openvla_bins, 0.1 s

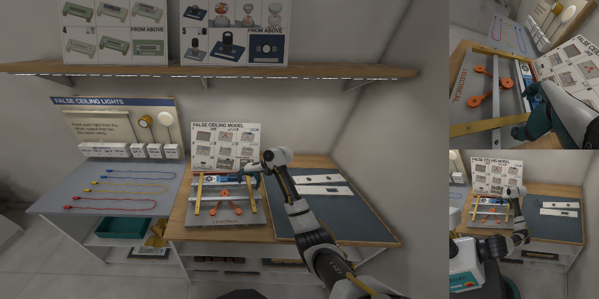R 115 168 733, -9 87 49, -86 -32 41, 69, tips 15 5 124, 23 88 125, 6 89 125, -10 40 66, -21 39 60. Base. Camera 1469, 1 -80 -59

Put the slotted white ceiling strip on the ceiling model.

147 128 130 128 139 136 183 128 128 128 128 128 128 128 128 128 128 128 128 128 128 128 128 128 128
